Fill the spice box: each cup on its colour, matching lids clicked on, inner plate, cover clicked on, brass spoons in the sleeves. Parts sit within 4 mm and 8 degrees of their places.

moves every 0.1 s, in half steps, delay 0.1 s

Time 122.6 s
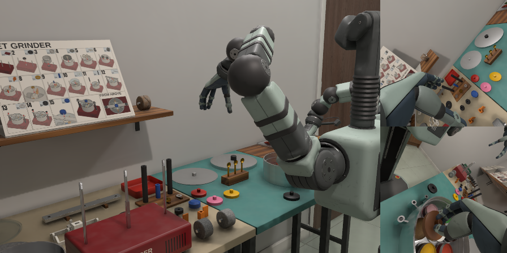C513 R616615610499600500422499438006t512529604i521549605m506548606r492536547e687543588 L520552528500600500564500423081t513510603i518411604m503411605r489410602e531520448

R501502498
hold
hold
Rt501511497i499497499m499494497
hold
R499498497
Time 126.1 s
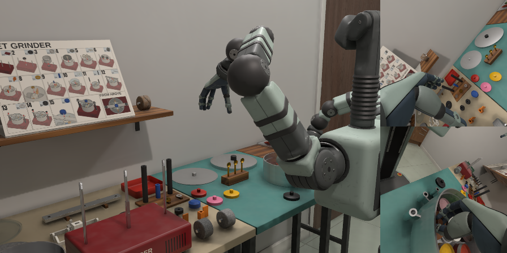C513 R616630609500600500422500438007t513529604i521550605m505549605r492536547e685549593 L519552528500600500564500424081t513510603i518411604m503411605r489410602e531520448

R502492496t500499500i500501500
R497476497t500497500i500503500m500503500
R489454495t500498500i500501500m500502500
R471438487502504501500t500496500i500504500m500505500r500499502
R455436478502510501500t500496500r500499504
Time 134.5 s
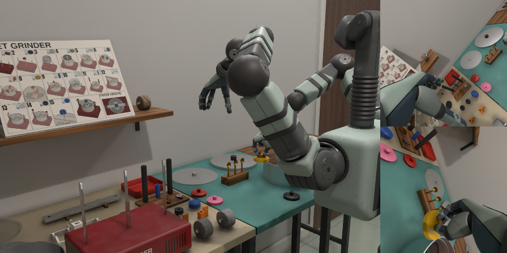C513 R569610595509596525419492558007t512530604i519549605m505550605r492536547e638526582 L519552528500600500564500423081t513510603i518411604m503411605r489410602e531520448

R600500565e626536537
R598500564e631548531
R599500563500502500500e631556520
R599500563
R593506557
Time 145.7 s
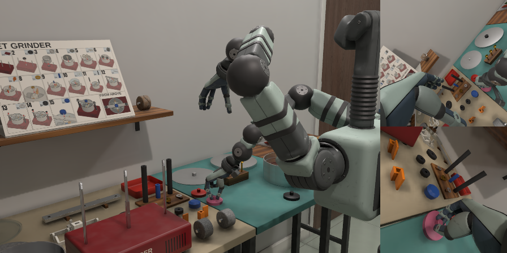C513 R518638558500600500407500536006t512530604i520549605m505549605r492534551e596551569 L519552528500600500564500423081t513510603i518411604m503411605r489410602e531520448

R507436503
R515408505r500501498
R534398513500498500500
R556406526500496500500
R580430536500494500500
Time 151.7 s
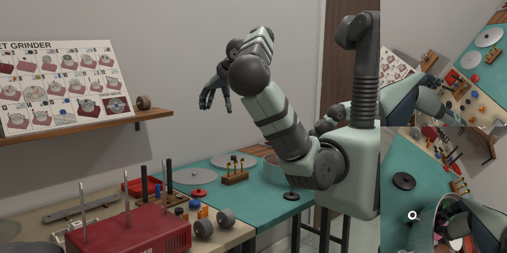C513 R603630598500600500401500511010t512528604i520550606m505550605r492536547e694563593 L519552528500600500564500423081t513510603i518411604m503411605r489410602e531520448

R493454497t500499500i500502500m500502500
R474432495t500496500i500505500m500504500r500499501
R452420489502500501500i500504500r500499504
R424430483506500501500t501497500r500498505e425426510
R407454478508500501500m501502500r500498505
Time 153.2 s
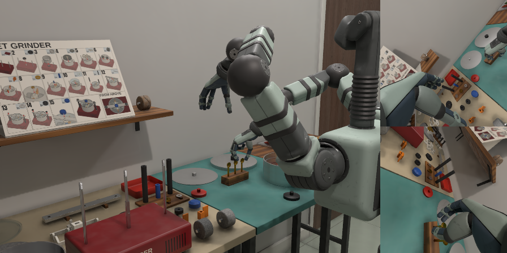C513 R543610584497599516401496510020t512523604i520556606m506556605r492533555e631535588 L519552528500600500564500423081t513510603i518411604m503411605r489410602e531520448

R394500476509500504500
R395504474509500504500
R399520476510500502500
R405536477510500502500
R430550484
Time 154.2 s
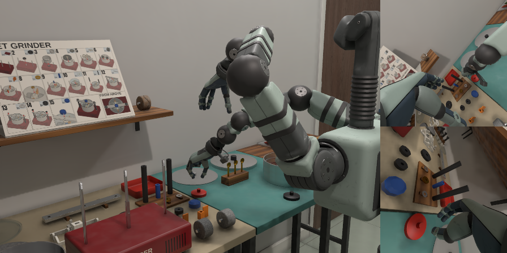C513 R503625576495597525401493509020t512523604i520556606m506556605r492533555e595552567 L519552528500600500564500423081t513510603i518411604m503411605r489410602e531520448

hold
hold
hold
hold
R505498502
hold
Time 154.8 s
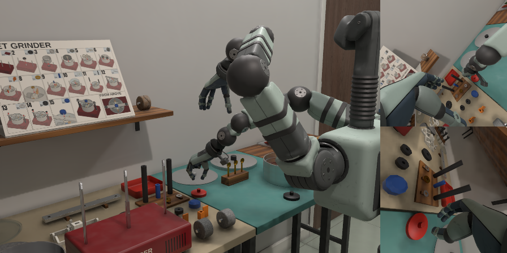C513 R503625576495597525401493509020t512523604i520556606m506556605r492533555e594552568 L519552528500600500564500423081t513510603i518411604m503411605r489410602e531520448

hold
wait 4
R505514498
R506532496e494524508
R504546495
R503548497
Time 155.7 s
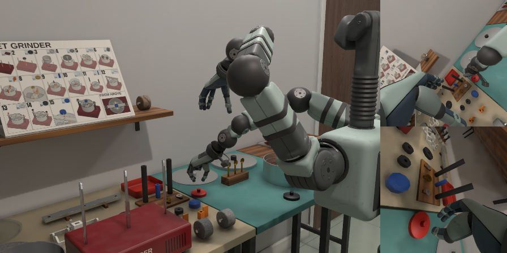C513 R504629576495597525401493509020t512523604i520556606m506556605r492533555e594554569 L519552528500600500564500423081t513510603i518411604m503411605r489410602e531520448

R503540497
R503526497
R503512499
hold
hold
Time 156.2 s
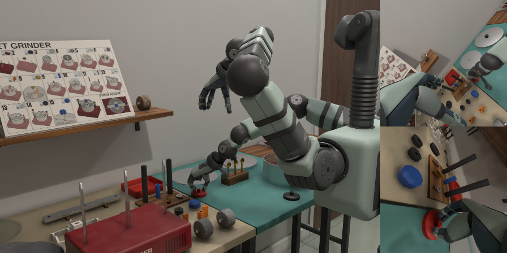C513 R504637575495597525401493509020t512523604i520556606m506556605r492533555e593559569 L519552528500600500564500423081t513510603i518411604m503411605r489410602e531520448

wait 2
Rt500501500i500497500m500499500
Rt500505500i500494500m500496500
hold
Rt501505500i500494499m500496500
Rt500504500i500495499m500496500
Rt500499500m500496501
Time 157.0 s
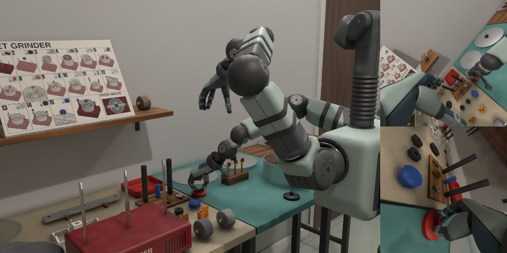C513 R504637575495597525401493509012t512527605i520551606m506553605r492533555e592559569 L519552528500600500564500423081t513510603i518411604m503411605r489410602e531520448

Ri499500500m500496500
Rt501504499i499499500m500500499
Rt502510497i499498499m499499498r500501499
Rt502514496i499495498m499497498r500500497
Rt501510497
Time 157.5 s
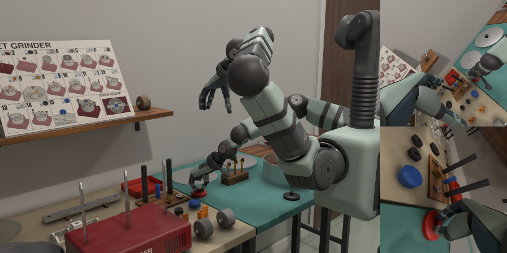C513 R504637575495597525401493509009t512528604i520549605m505550605r492534555e592560569 L519552528500600500564500423081t513510603i518411604m503411605r489410602e531520448

Rr500500498
Rr500500498
Rr500500498
Rt501509497r500500498
R503494499r500500498
R503476499t501510497r500500498
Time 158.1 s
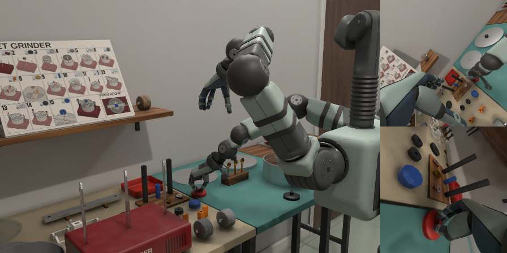C513 R504637575495597525401493509007t512529604i520549605m505550605r492534550e593560569 L519552528500600500564500423081t513510603i518411604m503411605r489410602e531520448

R504454502i499494498r500501498
R507424503
R513402506
R530394516500498500500
R549404527r500501499e557440528
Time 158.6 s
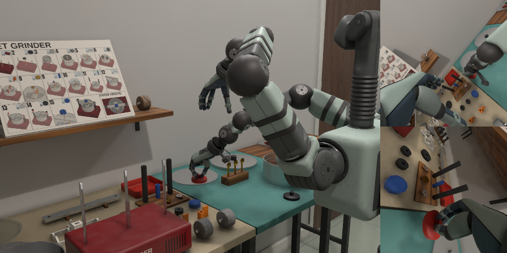C513 R505621576495597526401493509007t512530604i520549605m505550605r492535548e596551569 L519552528500600500564500423081t513510603i518411604m503411605r489410602e531520448

R571428541500494500500
R587454550500492500500
R597476557500492500500
R600492556500492500500
R600498556500492500500
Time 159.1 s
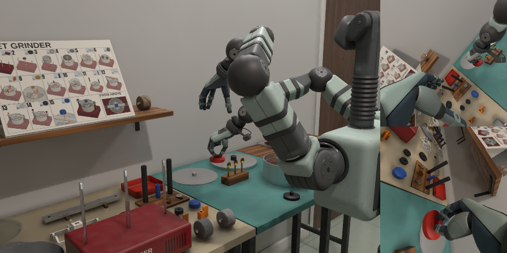C513 R525607588494596526400492504007t512530604i520549605m505550605r492536547e616537580 L519552528500600500564500423081t513510603i518411604m503411605r489410602e531520448

R601498557500492500500e599500552
R600498556498492499500
R600500556498494499500
R600500556500494500500
R600500556500492500500
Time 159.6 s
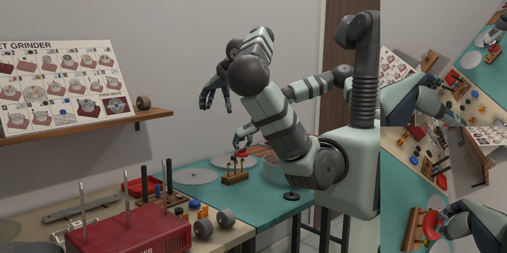C513 R551607603492597525400492497007t512530604i520549605m505550605r492536547e642536592 L519552528500600500564500423081t513510603i518411604m503411605r489410602e531520448

R600498556500492500500
R598498555500492500500e596528511
R598498555501492498500e592534505
R600500556499492497500
R598504555498492499500
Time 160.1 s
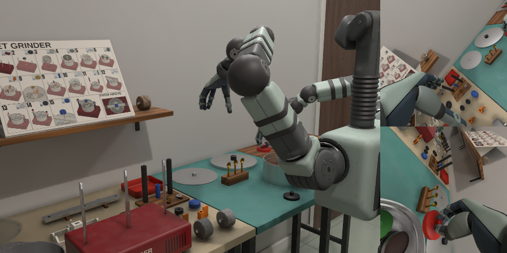C513 R576607618490596524401492490007t512530604i520549605m505550605r492536547e668542595 L519552528500600500564500423081t513510603i518411604m503411605r489410602e531520448

R594510554500492500500t500509497r500501500
R582522546500494500500
R565530536500496500500
R538530522
R517526510501500498500
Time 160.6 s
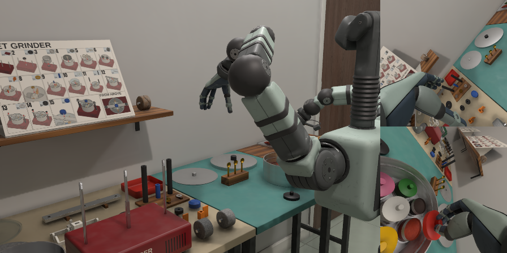C513 R597612631488597523402492484007t511530604i520549605m505550605r492536547e686551594 L520552528500600500564500423081t513510603i518411604m503411605r489410602e531520448

R504516500
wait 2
R501498498
R501498498
hold
R498498495
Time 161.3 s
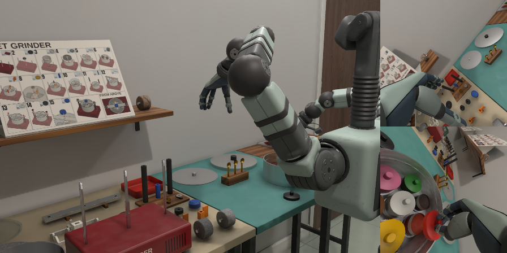C513 R598615631489597523402493484007t511530604i520549605m505550605r492537547e687553594 L520552528500600500564500423081t513510603i518411604m503411605r489410602e531520448

hold
hold
hold
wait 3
R496518494
R494538493
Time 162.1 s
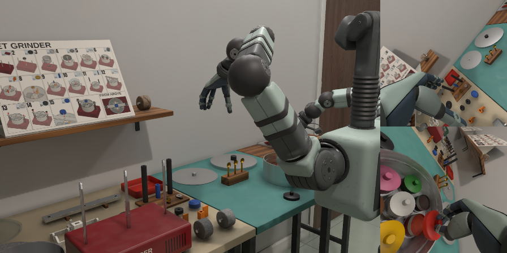C513 R598615631489597523402493484007t511530604i520549605m505550605r492537547e686553594 L520552528500600500564500423081t513510603i518411604m503411605r489410602e531520448

R496552494
R499550497
R501540498
R502528496
R502514496t502509497i499494498m500497499
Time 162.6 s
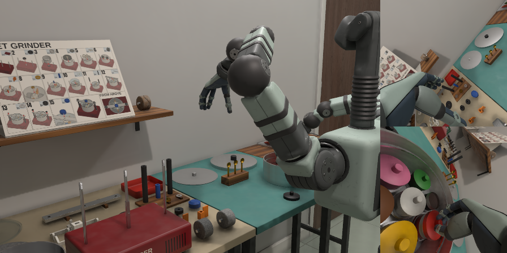C513 R597627631489597523402493484007t511530604i520549605m505550605r492537547e685556596 L519552528500600500564500423081t513510603i518411604m503411605r489410602e531520448

hold
hold
hold
R501506498
R501512498
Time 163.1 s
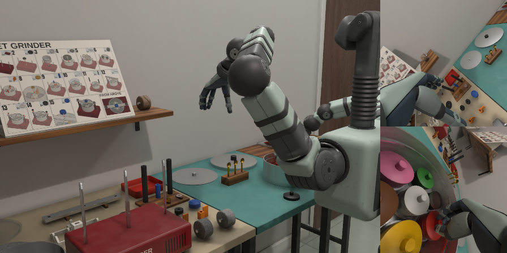C513 R597629630489597523402493484007t511530604i520548605m505550605r492537547e684557596 L520552528500600500564500423081t513510603i518411604m503411605r489410602e531520448

R501518498
R501522498
R503524499
Rt504511497i500497499m500497498
hold
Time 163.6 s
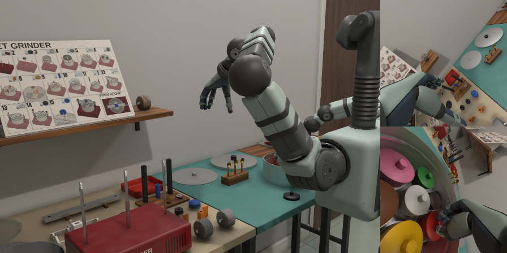C513 R596630630488596524402491484007t510529604i519547604m505549605r492537547e684558597 L520552528500600500564500423081t513510603i518411604m503411605r489410602e531520448

hold
R503510497t502506499i500498500m500498500
R503502497t499500500i499500500m500500501
R503498497t500499500
R503496497t500499500i500501500m500501500
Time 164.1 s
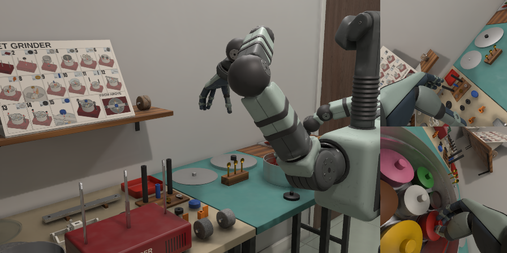C513 R596629631489597523402492484008t510528604i519547605m505550605r492537547e684557597 L519552528500600500564500423081t513510603i518411604m503411605r489410602e531520448

Rt500499500i500501500
R502492496t500499500i500501500m500502500
R501474494t500496500i500504500m500504500
R498452486t500500499i500501499m500501499e510490492
R496436465502494501500t501497500i500504500m500503500r500499501
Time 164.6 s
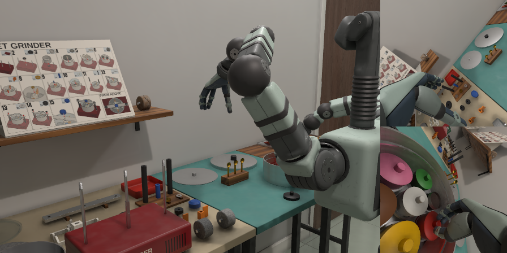C513 R597626630489597523402493484014t510525604i519551605m505553605r492537547e685556596 L520552528500600500564500423081t513510603i518411604m503411605r489410602e531520448

R493434442500486500500t502498500i500504500r500499504
R492448426500474500500i500504501r500499504
R492468417500464500500i501503501m500502500r500499505
R490484405500460500500t501499500r500499504
R489492394500460500500r500499504
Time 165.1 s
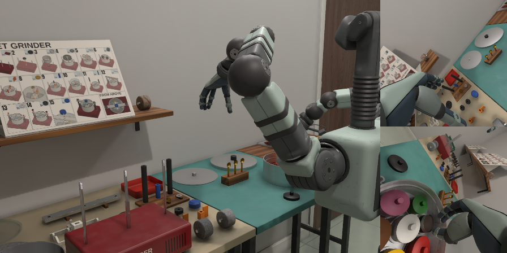C513 R595614613484596521407493465019t512523604i520555605m505555605r492535552e689553593 L520552528500600500564500423081t513510603i518411604m503411605r489410602e531520448

R488496387500460500500
R489498385500458500500
R489500389497458501500
R489504394497460501500
R490510410500460500500
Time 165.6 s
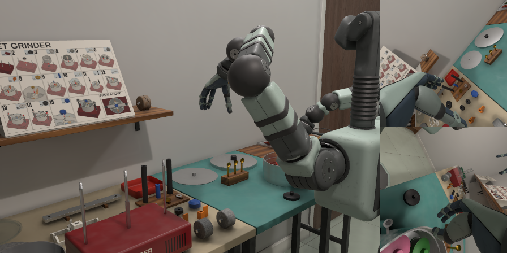C513 R592614585478597514426493434020t512523604i520556605m505556605r492534555e687550592 L519552528500600500564500423081t513510603i518411604m503411605r489410602e531520448

R493518420500462500500e460490515
R494534431500474500500
R495546443499488502500
R498544466
R499534482
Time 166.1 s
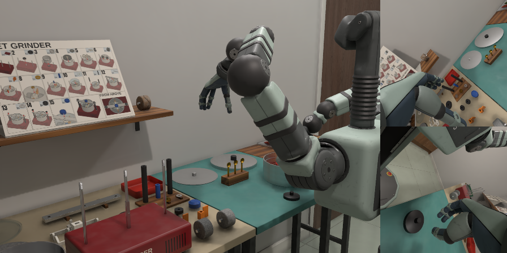C513 R589622567475596509443493418020t512523604i520556605m505556605r492534555e677547596 L519552528500600500564500423081t513510603i518411604m503411605r489410602e531520448

R500518496
hold
hold
hold
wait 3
R502516496
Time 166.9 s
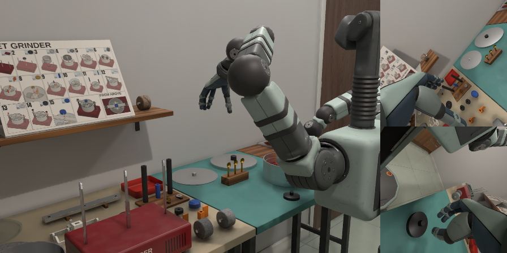C513 R589625566475596509442492419020t512523604i520556605m505556605r492534555e675549597 L519552528500600500564500423081t513510603i518411604m503411605r489410602e531520448

R502532495
R505546494
R504550495
R502540496
R501526498
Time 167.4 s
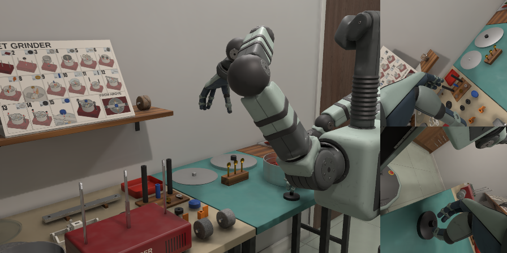C513 R590635565475596509442492419020t512523604i520556605m505556605r492534555e672552600 L519552528500600500564500423081t513510603i518411604m503411605r489410602e531520448

R501514498
hold
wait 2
Rt500502500i500496500m501497500
Rt500504500i500495500m501496500
Ri500494500m500496500
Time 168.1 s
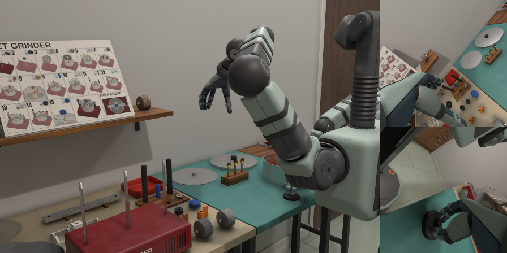C513 R590638565475596509442492419020t512523604i520555605m505556605r492534555e670554601 L519552528500600500564500423081t513510603i518411604m503411605r489410602e531520448

Rt500503500i500494500m500495500
Rt500503500m500495500
Rt500503500m500495500
Rt501500500m500500499
Rt501504499i499497499m500499499
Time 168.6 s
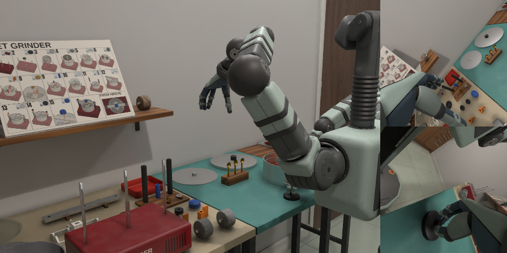C513 R590638565475596509442492419009t512527604i521548606m505549606r492534555e670554601 L519552528500600500564500423081t513510603i518411604m503411605r489410602e531520448

Rt501509497i499495498m500497498r500500497
Rt501511497i498494498
Rt500506498i499496498m500498499
Rt501506499i499496499m499497499r500500498
Rr500500498
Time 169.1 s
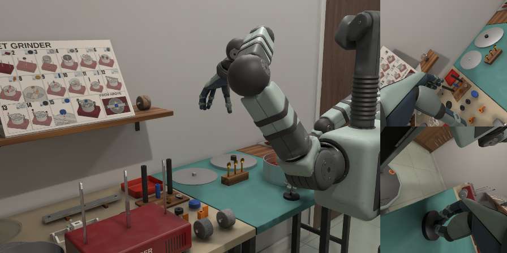C513 R590638565475596509442492419007t512528604i520547605m506549605r492534552e670554601 L519552528500600500564500423081t513510603i518411604m503411605r489410602e531520448

Rr500500498
hold
R503488499t501507498r500500498
R501466498
R500438504
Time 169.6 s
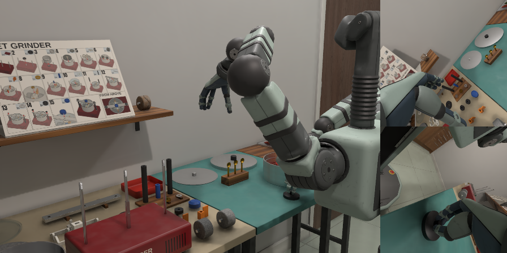C513 R590636565475596509443492419007t512528604i520547606m505549605r492534550e670554600 L519552528500600500564500423081t513510603i518411604m503411605r489410602e531520448

R499414513r500501499
R498402530500502500500e541470473
R496408553501506498500e535480476
R493430578498512499500t500506498r500501499
R489456596498516499500
